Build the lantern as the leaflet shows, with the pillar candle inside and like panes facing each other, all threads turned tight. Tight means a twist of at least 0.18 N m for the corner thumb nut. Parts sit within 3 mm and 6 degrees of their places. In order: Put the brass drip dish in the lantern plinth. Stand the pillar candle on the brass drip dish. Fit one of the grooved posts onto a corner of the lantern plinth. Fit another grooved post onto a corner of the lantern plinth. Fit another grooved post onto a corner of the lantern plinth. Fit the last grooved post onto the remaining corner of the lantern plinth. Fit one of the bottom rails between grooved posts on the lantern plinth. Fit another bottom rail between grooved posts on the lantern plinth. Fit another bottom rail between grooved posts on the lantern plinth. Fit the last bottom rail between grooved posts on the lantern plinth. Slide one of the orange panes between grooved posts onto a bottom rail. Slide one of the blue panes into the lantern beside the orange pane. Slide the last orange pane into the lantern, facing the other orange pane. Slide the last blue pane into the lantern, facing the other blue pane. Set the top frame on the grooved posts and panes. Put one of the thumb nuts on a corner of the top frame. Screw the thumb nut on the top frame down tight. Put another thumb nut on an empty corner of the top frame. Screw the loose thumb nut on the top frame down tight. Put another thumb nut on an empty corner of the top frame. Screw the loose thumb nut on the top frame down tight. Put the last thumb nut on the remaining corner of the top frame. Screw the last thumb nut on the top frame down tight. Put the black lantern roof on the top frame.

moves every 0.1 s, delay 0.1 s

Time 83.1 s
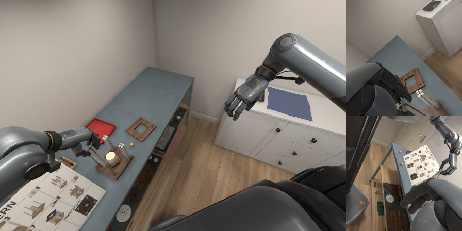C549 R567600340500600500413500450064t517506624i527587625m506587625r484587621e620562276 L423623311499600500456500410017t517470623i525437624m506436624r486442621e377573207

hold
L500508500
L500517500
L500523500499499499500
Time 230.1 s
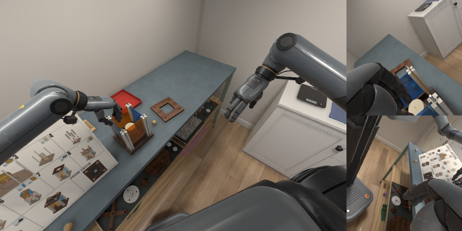C549 R567600340500600500413500450096t516487622i529606623m506607625r487540567e620562276 L440611337506600499428503431015t517469624i525437625m506438625r486437621e384582243

Le505509501
hold
hold
hold
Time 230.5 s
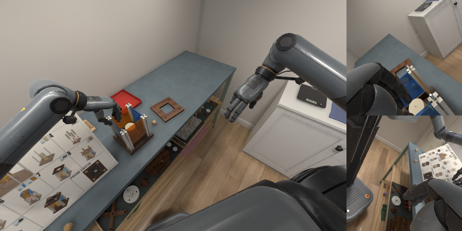C549 R567600340500600500413500450096t516487622i529606623m506607625r487540567e620562276 L440611337506600499428503431015t517469624i525437625m506438625r486437621e385584243

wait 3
L492498491500501500500
L482496481500504500500
L470494468500508501500
L462492459501511501500
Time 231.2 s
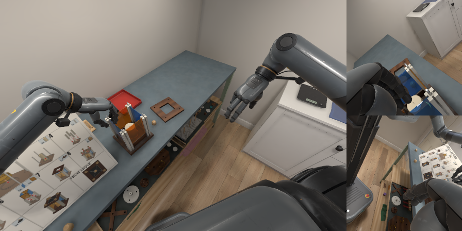C549 R567600340500600500413500450096t516487622i529606623m506607625r487540567e620562275 L435609331505600499425503434015t517469624i525437625m506438625r486437621e381582234

L457492454500513501500
L456492453499514501500
L456492453499514501500
L456493453500513501500
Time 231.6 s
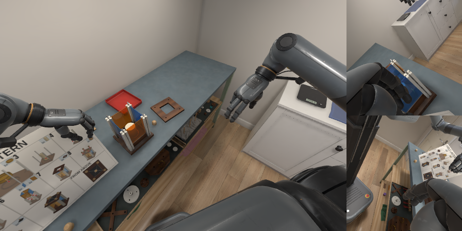C549 R567600340500600500413500450096t516487622i529606623m506607625r487540567e620562276 L419606314503600499415502447015t517469624i525437625m506438625r486437621e377576220

L456493453500513501500
L456493452499513501500
L456494452499513501500
L457494453499512501500
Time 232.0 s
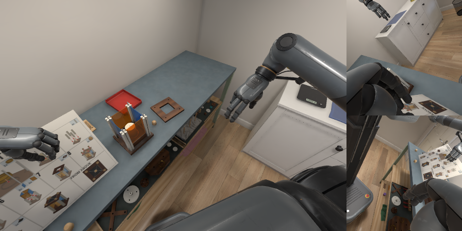C549 R567600340500600500413500450096t516487622i529606623m506607625r487540567e620562276 L400603294502600500406502465015t517469624i525437625m506438625r486437621e377569202

L462494457499511501500
L468495463499509501500
L476497473499505501500
L484498482
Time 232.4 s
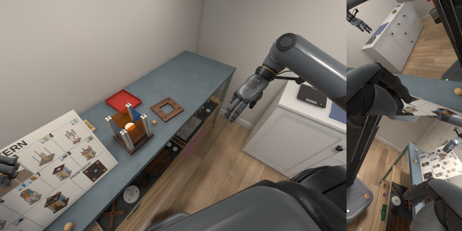C549 R567600340500600500413500450096t516487622i529606623m506607625r487540567e620562276 L382600274500600501402501482015t517469624i525437625m506438625r486437621e380568189

L491499491
hold
L500500500
hold
